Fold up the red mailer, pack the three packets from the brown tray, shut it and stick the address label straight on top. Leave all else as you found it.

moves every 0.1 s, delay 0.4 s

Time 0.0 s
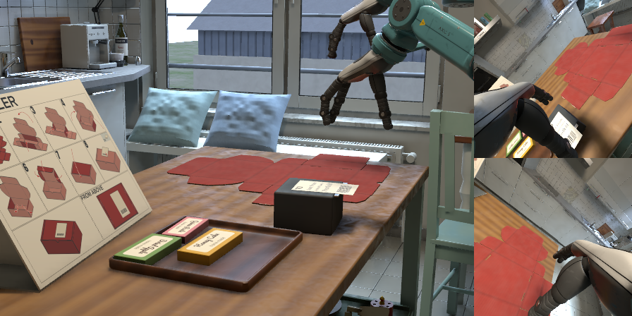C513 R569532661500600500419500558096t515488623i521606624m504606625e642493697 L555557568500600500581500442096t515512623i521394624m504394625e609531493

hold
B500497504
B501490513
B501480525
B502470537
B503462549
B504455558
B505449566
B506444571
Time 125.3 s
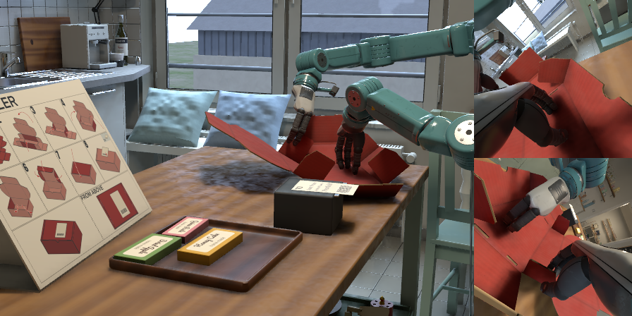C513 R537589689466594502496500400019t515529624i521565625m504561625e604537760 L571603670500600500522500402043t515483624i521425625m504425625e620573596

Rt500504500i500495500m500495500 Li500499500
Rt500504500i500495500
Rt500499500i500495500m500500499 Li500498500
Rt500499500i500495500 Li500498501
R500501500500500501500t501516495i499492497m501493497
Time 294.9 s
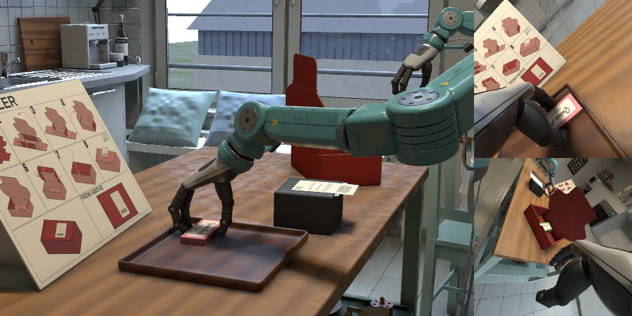C513 R620563719492599515412500452055t515512625i521581626m504582625e712521708 L484601543500600500595500468051t515485624i521420625m504418625e563546488

Li500499500m500504500
Lt500497500i500502500m500500501
Lt501488498i500508499m500501499
Lt501481496i499512498m500503498
Lt501481496m500505498
Li499513498m500506499
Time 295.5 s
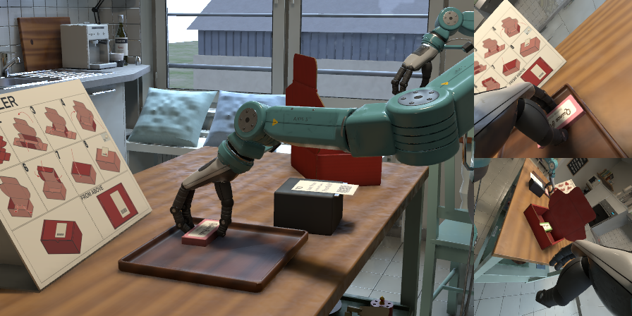C513 R620563719492599515412500452055t515512625i521581626m504582625e712521708 L484601543500600500595500468044t515483624i521423625m504425625e563546488

Li500513498
hold
Lm500506499
hold
L500498500
L500488500
L500474500
L500460501
L503453502
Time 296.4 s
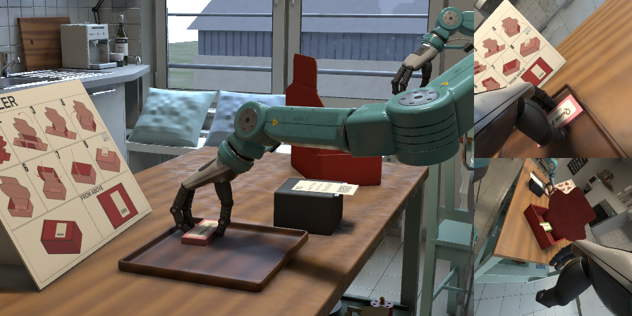C513 R620563719492599515412500452055t515512625i521581626m504582625e712521708 L484601543500600500595500468040t515480624i521425625m504424625e563546488

L512454509500503500500
L524461517500507500500
L535475525500510500500
L542488530500511499500
L546496533500512499500e504493495
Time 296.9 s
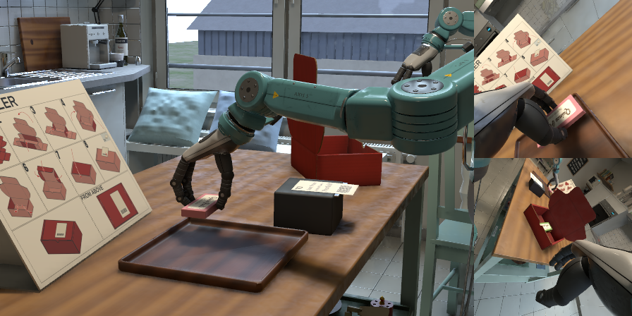C513 R620563719492599515412500452055t515512625i521581626m504582625e712521708 L485584543500600500595500468040t515480624i521425625m504424625e563540486

L546499533500512499500
L546499533500512500500
L546500533500513499500
L546499533500513499500
L546499533500512499500
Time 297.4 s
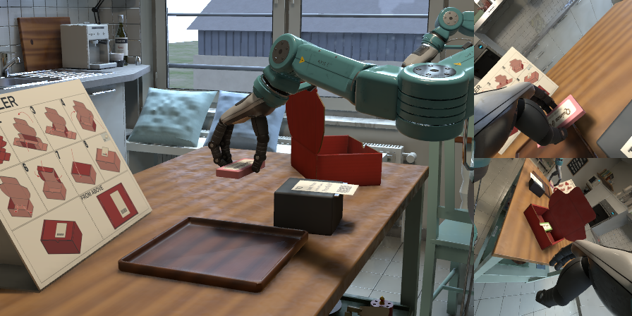C513 R620563719492599515412500452055t515512625i521581626m504582625e712521708 L506575557500600500587500451040t515480624i521425625m504424625e565536483

L546499534500512499500
L545499534500512497500
L544499533498512494500
L544499533496512491500
L544498534495513489500e474514549
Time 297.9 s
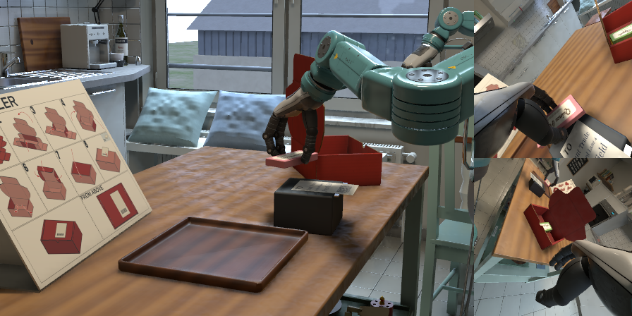C513 R620563719492599515412500452055t515512625i521581626m504582625e712521708 L531574574500600500574500433040t515480624i521425625m504424625e561541488

L544498535494513490500e475511555
L544499536494512493500e479509560
L543499537495512497500
L537499541500512502500
L528500546506512506500
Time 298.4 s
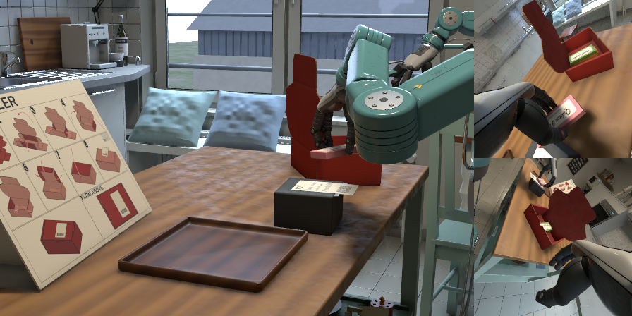C513 R620563719492599515412500452055t515512625i521581626m504582625e712521708 L555573591512599492556487418040t515480624i521425625m504424625e549550511

L514502549509510508500
L501503550510509507500
L491503549509507505500
L485503548507506504500
L482503548504505502500
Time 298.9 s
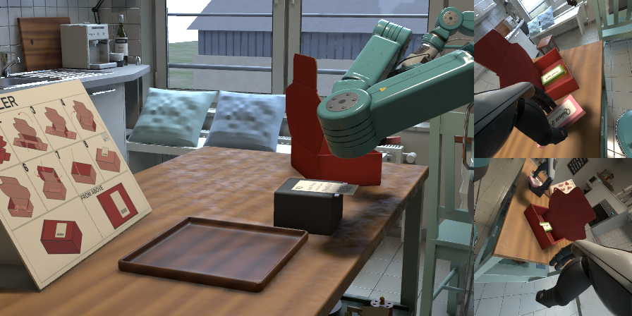C513 R620563719492599515412500452055t515512625i521581626m504582625e712521708 L574573613508599489537487408040t515480624i521425625m504424625e546554540

L482504548502505501500
L482504548501505500500
L481504547501505500500
L481503548502505500500
L482503545502505501500
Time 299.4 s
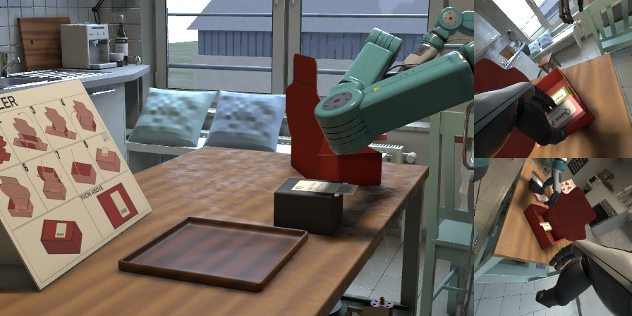C513 R620563719492599515412500452055t515512625i521581626m504582625e712521708 L569575639500600499527499404040t515480624i521425625m504424625e548554556

L488502528
L494501510
hold
hold
hold
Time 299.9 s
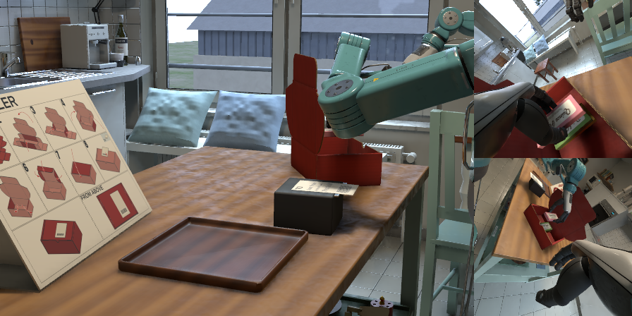C513 R620563719492599515412500452055t515512625i521581626m504582625e712521708 L561577663500600499517499402040t515480624i521425625m504424625e552550572

hold
hold
L499499500
hold
hold
hold
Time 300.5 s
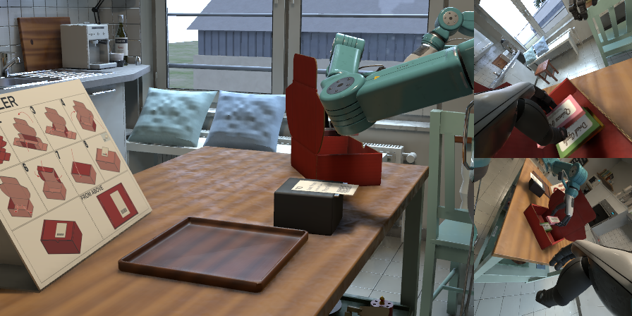C513 R620563719492599515412500452055t515512625i521581626m504582625e712521708 L560577664500600500518500402040t515480624i521425625m504424625e552550572

L498512500
L496525499
L497533499
L499532500
L500526500
L500519499e501506497
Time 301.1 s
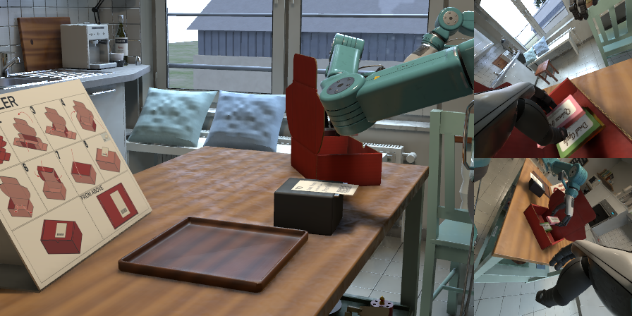C513 R620563719492599515412500452055t515512625i521581626m504582625e712521708 L559580664500600500518500402040t515480624i521425625m504424625e553553571

L500510500
L500503500
hold
hold
Lt501491499i500506499m500503499
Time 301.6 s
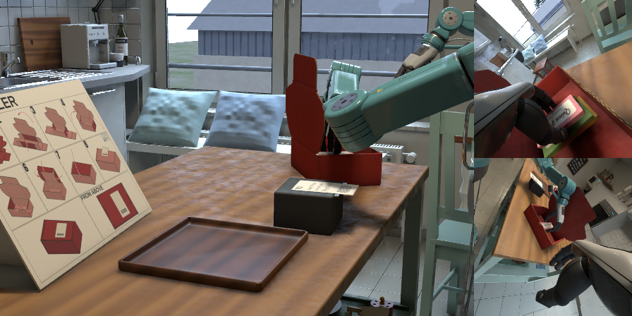C513 R620563719492599515412500452055t515512625i521581626m504582625e712521708 L559594664500600500518500402040t515480624i521425625m504424625e554558569

Lt500499500i500500501m500501500
Lt500501500i500499500m500499500
Lt500501500i500498500m500498500
Lt500502500m500497500
Lt500503500i500497500m500497500
Lt500510500i500492500m500492500
hold
Lt500508500m500496500
Lt500503500
hold
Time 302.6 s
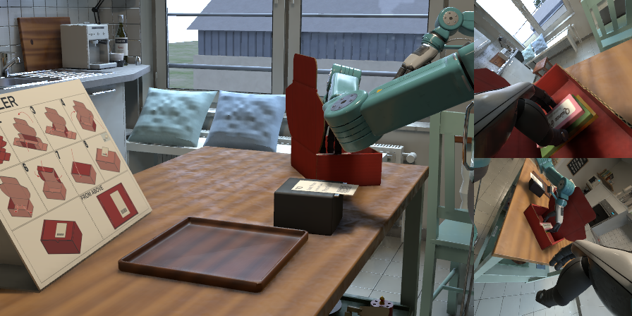C513 R620563719492599515412500452055t515512625i521581626m504582625e712521708 L559594664500600500518500402051t515485624i521420626m504419625e554558569

hold
Lt500499500
hold
L500495500
L501486500
L503475500
L507465500
L513461496499499502500
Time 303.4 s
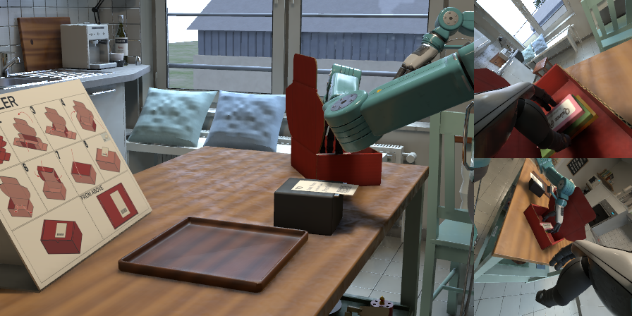C513 R620563719492599515412500452055t515512625i521581626m504582625e712521708 L559594664500600500518500402062t515492624i521415626m504415625e554557569

L520464488498498505500
L524468482498497508500
L526471479498497509500
L521479482498497507500
L510490491
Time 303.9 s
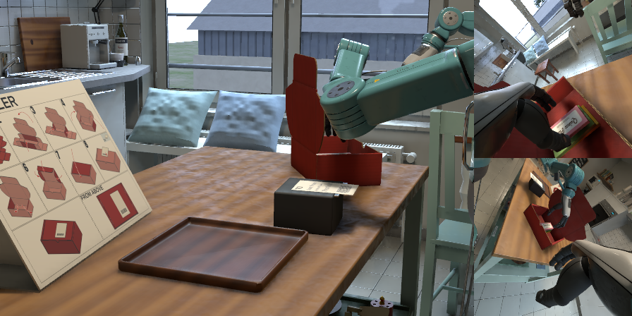C513 R620563719492599515412500452055t515512625i521581626m504582625e712521708 L564577662496600499519500402062t515492624i521415626m504415625e552550571

hold
hold
hold
B500498502
B498491507
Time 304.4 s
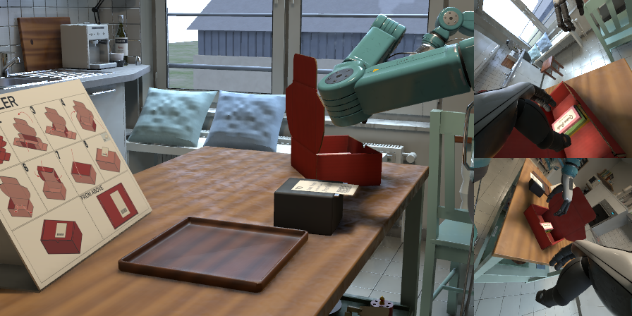C513 R620563719492599515412500452055t515512625i521581626m504582625e712521708 L572568655487599497523500403062t515492624i521415626m504415625e551546572

B497482514
B495474521
B494465528
B493457535
L501500501 B492450541
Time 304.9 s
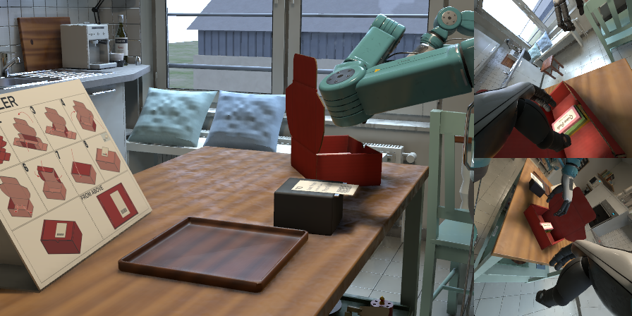C513 R619563721492599515413500450055t515512625i521581626m504582625e712521712 L572568656487599497525500403062t515492624i521415626m504415625e553546573

B491445545
B491440549
B491436552
B491433554
B490432555
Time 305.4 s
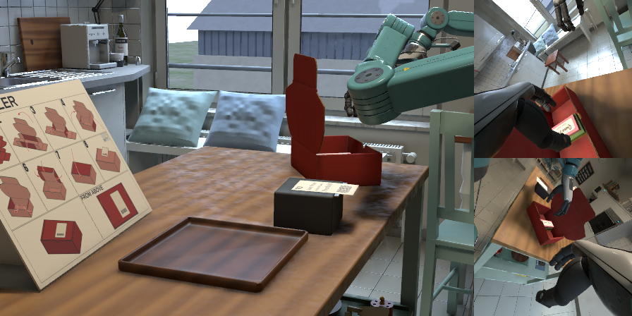C513 R615563735490599514421500439055t515512625i521581626m504582625e707521739 L577568664488599495538500407062t515492624i521415626m504415625e570546579

B490432556
B491434555
B491436553
B491439550
B491444546
